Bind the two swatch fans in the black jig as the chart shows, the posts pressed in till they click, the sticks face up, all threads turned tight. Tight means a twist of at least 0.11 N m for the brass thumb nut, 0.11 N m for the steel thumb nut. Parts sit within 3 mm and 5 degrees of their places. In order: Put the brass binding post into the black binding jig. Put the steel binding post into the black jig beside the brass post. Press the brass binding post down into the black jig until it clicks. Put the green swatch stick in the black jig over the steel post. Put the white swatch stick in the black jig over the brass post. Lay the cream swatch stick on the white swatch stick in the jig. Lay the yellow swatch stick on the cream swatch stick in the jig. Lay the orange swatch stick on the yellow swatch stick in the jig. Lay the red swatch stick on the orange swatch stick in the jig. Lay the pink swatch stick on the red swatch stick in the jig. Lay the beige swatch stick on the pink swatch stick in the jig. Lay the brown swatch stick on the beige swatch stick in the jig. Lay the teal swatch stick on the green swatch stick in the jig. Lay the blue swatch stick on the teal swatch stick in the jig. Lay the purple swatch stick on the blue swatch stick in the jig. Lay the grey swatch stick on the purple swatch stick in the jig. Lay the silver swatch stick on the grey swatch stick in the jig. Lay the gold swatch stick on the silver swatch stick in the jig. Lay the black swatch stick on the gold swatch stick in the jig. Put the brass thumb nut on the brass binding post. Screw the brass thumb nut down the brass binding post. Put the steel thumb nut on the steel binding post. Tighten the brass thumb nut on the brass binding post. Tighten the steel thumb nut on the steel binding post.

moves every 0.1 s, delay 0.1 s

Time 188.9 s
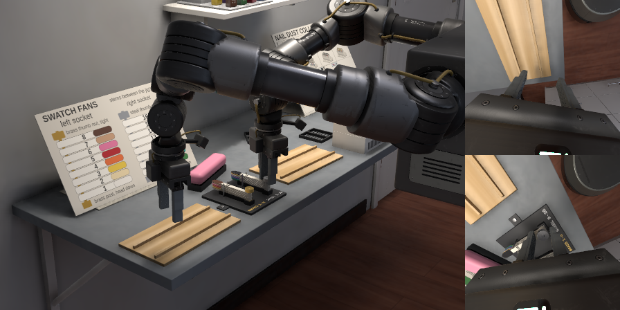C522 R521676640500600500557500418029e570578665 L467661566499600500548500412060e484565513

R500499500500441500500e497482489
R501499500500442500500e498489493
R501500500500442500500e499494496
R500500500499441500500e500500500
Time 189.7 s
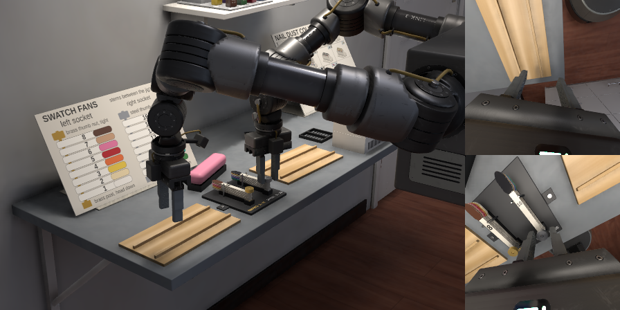C522 R522675640501600500581499559029e569571661 L467661566499600500548500412060e484564513

R500500501499442500500
R500500500499441500500e501499501
R500500500500441500500e500499499
R501500500500441500500e500500500
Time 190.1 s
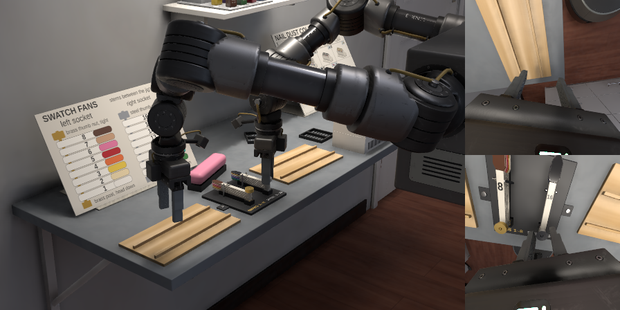C522 R521675640501600500516500599029e569571661 L467661566499600500548500412060e484564514

R500500500500441500500e501501502
R500499500499442500500
R500500500499441500500e500500500
R500500500500442500500e500500500
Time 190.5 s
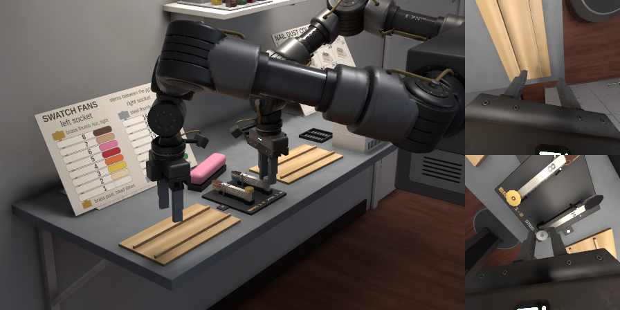C522 R522675640501600500441500581029e569571661 L467661566499600500548500412060e484564513

R500500500500442500500e501502502
R500500500500442500500e500502501
R500500500499441500500e500500500
R500500500499444500500e500499500
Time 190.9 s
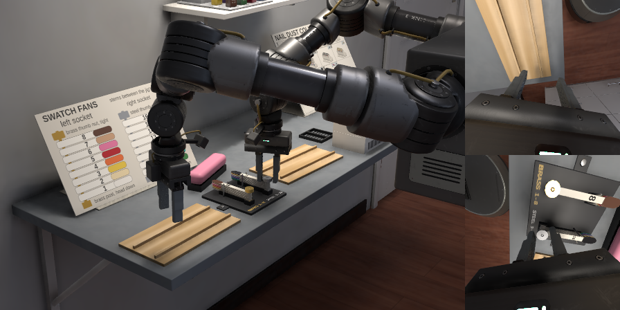C522 R521676640500600500400500505029e569571661 L467661566499600500548500412060e484564513

R501500500500463500500
hold
R500499500500497500500
hold
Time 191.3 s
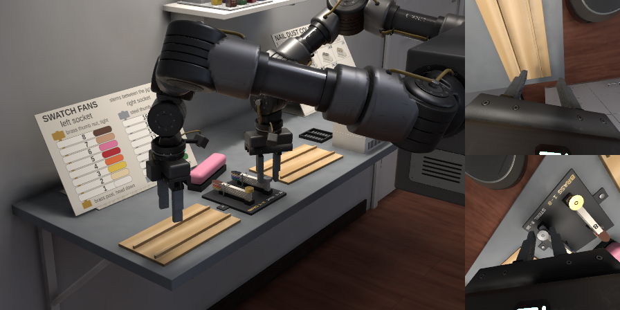C522 R522676640500600500404500473029e569571661 L467661566499600500548500412060e484564513

hold
hold
R500500500500512500471
R500500500500525500500
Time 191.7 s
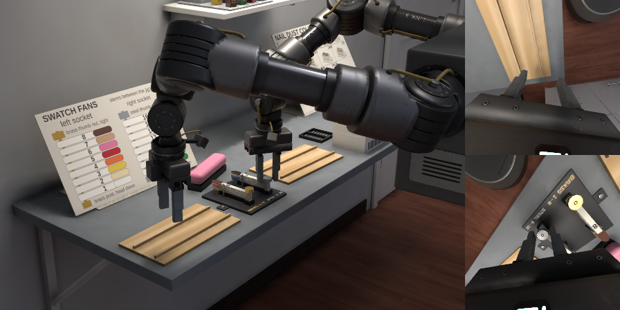C522 R521675640500600500404500473029e569571661 L467661566499600500548500412060e484564513

R501500500500541500500
R501500500500551500500
R500501500500558500500
R500501500500559500500
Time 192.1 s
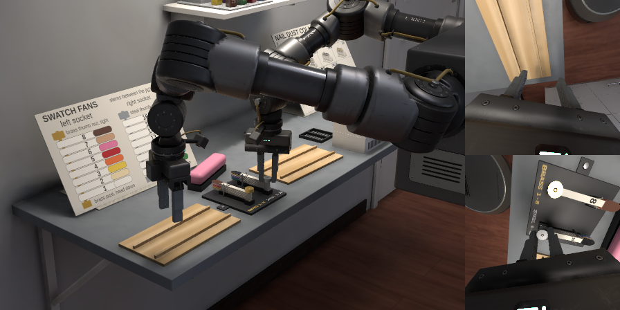C522 R522675640500600500404500529021e570574664 L467661566499600500548500412060e484564513

R500500500501560500500
R500500500501559500500
R500501500500560500500
R500501500500559501500e502507504
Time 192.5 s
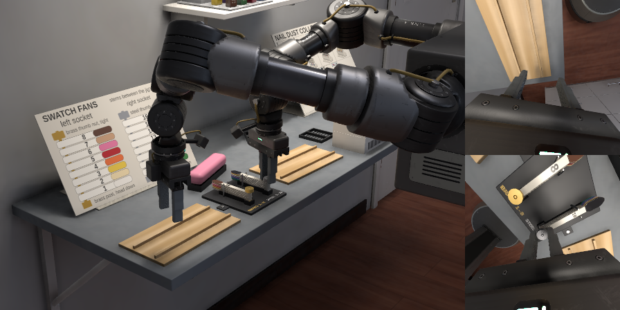C522 R522675640501600500455500589021e570580666 L467661566499600500548500412060e484564513

R500500500500559500500
R499500500501559500500e499499498
R499501501501560500500e499500499
R500500501501560500500e499496498
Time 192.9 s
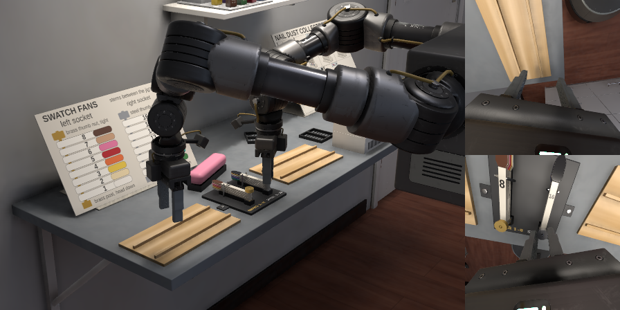C522 R522675639501600500532500595021e571583667 L467661566499600500548500412060e484565513

R500501501501560500500e499498498
R500501501500559500500e500501499
R500501501501559500500e500501500
R500500501500559500500e500502499
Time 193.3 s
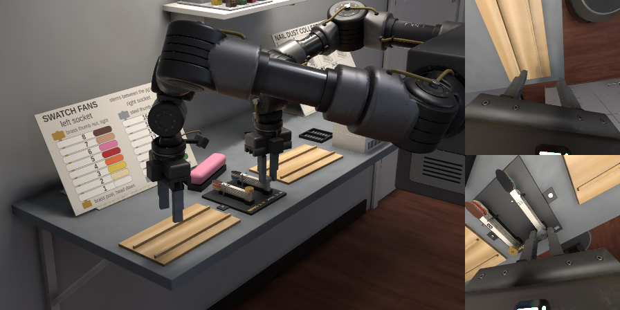C522 R522675639500600500590500543021e571582667 L467661566499600500548500412060e484565514

R500500501501559500500e499499498
R500501501500560500500e500500500
R500501501501560500500e499498498 L500500500
R500501501500558500500
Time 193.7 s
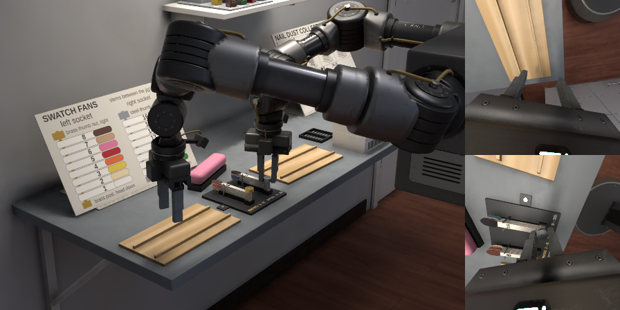C522 R521675639500600500590500456021e571582667 L467661566499600500548500412060e484564513

R500501501500545500500e500501500
R501501501500531500500
R500500500500522500500e499498497
R500500500500519500500
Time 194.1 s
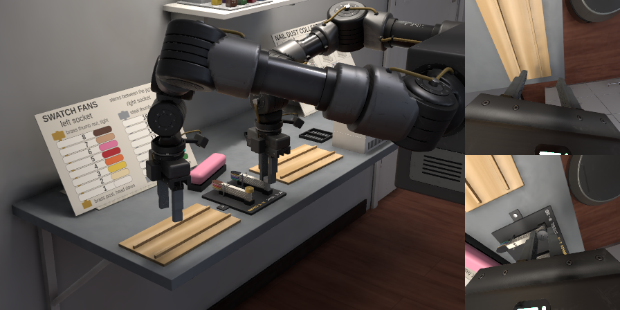C522 R522676640500600500558500418020e571583667 L467661566499600500548500412060e484564514

R500500500500519500500
R500500500500520500500e499498498
R500500500500500500500e500499500
Re500501500
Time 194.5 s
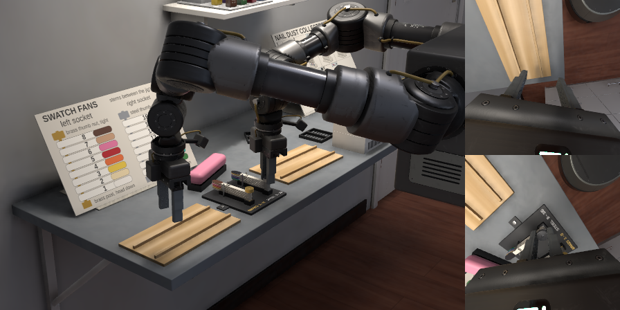C522 R522676640501600500542499409019e571582667 L467661566499600500548500412060e484564513

hold
hold
hold
R500500500500501500500
R500500500500507500500e500498500
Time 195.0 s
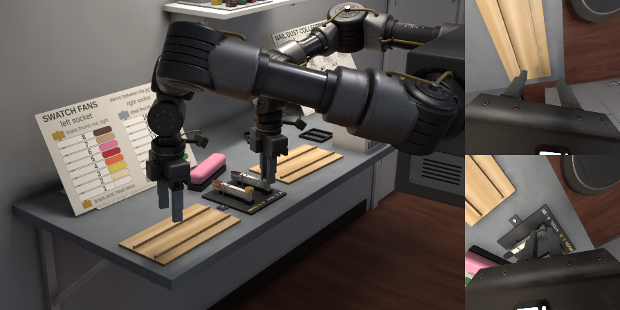C522 R522676640501600500547499412019e571583667 L467661566499600500548500412060e484565513

R500500500500514500500e499493497
R500500500500518500500
R500500500500520500500
R500500500500520500500
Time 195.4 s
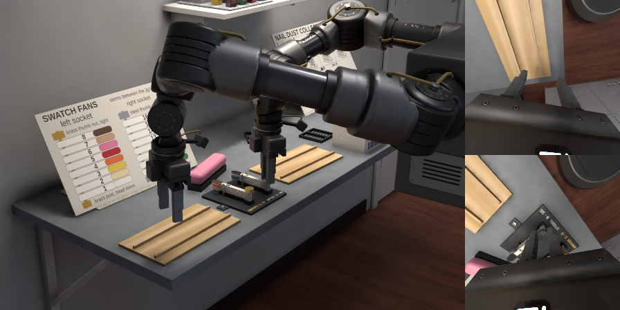C522 R522676640501600500534499406019e571582667 L467661566499600500548500412060e484565513

R500500500500520500500
R500500500500520500500e500500500
R500500500500520500500e500496500
R500500500500520500500
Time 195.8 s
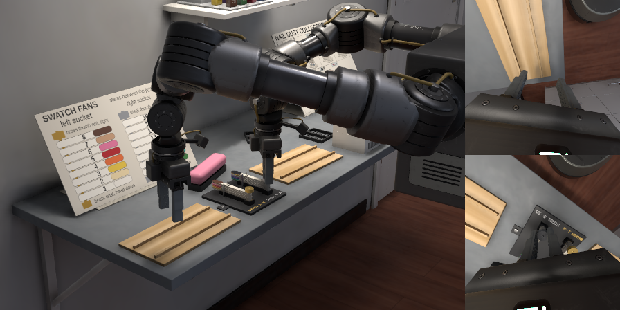C522 R522676640501600499505499400019e571583667 L467661566499600500548500412060e484565513

R500500500501519500500
R500500500500513500500
R500500500500506500500
hold
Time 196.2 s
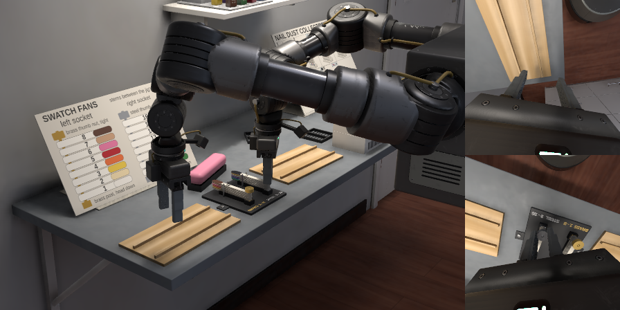C522 R522676640501600500485500401019e571583667 L467661566499600500548500412060e484565513

hold
hold
R500501500500498500500
R500502500500496500500
R500504500500496500500
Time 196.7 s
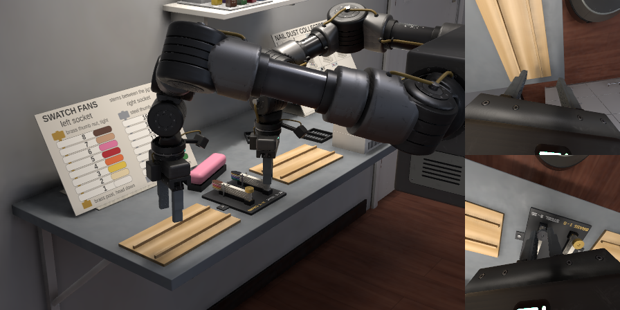C522 R522676640501600500486500401019e571583667 L467661566499600500548500412060e484565513

R500507500
R500509500
R500511500
hold
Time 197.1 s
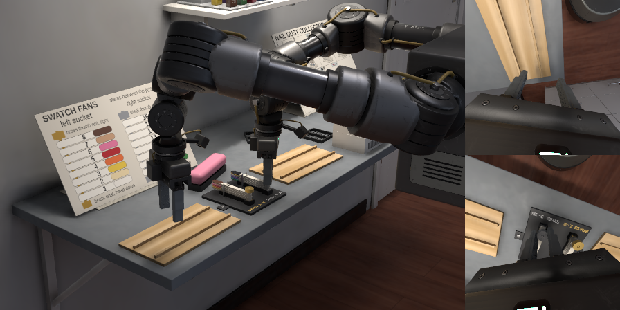C522 R522676639501600500487500401020e571584667 L468661566499600500548500412060e484565513

hold
hold
R500505500
R500501500500500500512
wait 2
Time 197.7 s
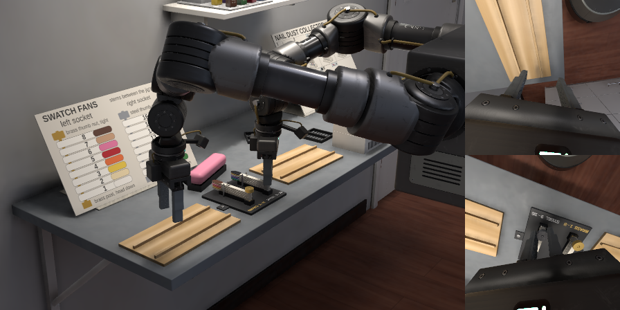C522 R522676639500600500487500401026e571584667 L467661566499600500548500412060e484565513

R501500500
R501498500
R500492500
R501486501e503487503
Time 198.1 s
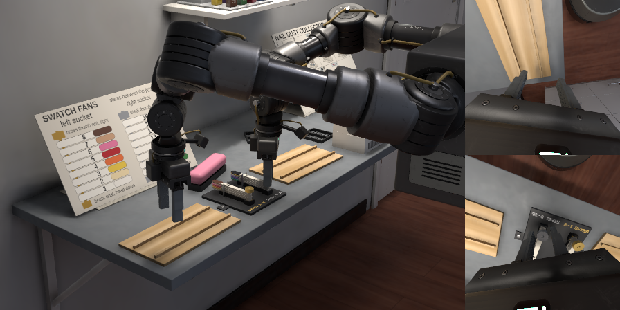C522 R522676640500600500487500401031e571584667 L467661566499600500548500412060e484565513

R509477507e509481511
R520472515500500500528e518476522
R531472524e527469530
R538479530e532472533
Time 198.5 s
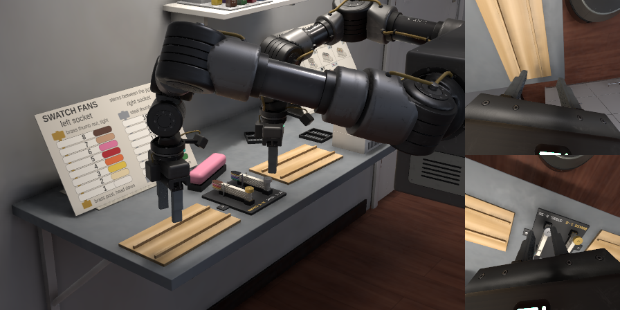C522 R526667643500600500487500401035e574577671 L467661566500600500548500412060e484565513

R541483533e536479535
R540485532e538486535
R539485532e539487532
R537486529e538488528
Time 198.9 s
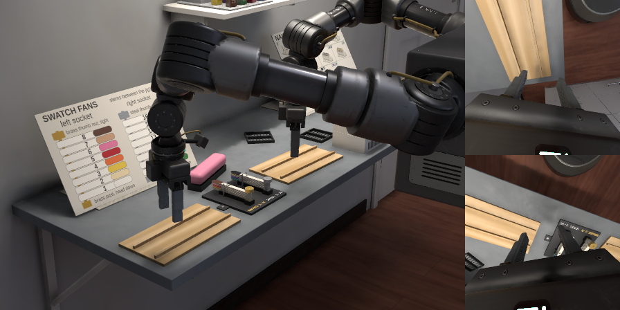C522 R543660657500600500487500401059e591567688 L467661566500600500548500412060e484565513

R529489522
R519493515
R509496507
hold
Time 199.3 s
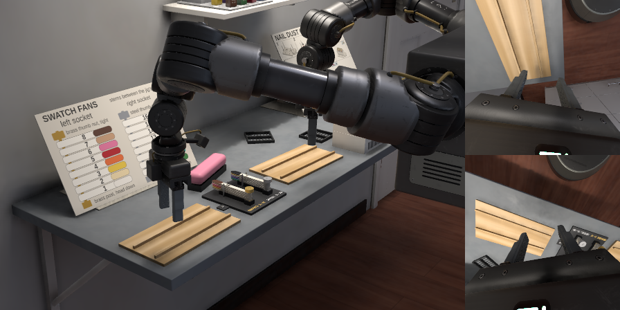C522 R551656664500600500488500401059e599565693 L467661566499600500548500412060e484565513

hold
R500500500
hold
hold
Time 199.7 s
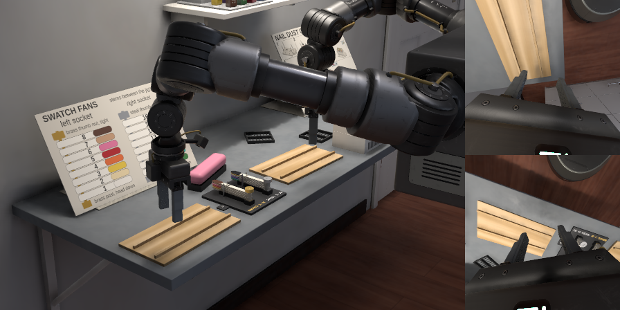C522 R552656664500600500488500401059e600565694 L467661566499600500548500412060e484565513

hold
hold
hold
hold
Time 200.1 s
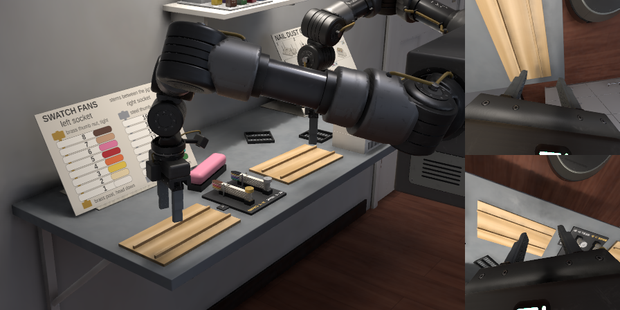C522 R552656664500600500487500401059e600565694 L467661566499600500548500412060e484565513

hold
hold
hold
hold
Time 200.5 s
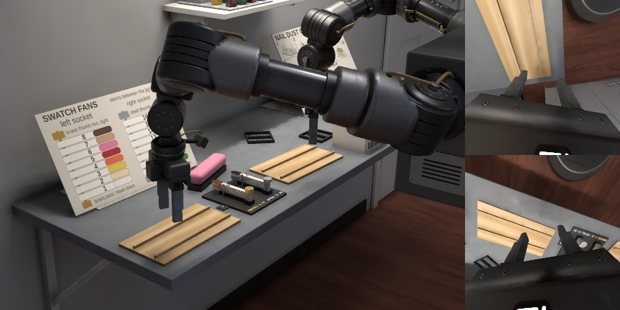C522 R552656664500600500487500401059e600565694 L467661566499600500548500412060e484565513

done
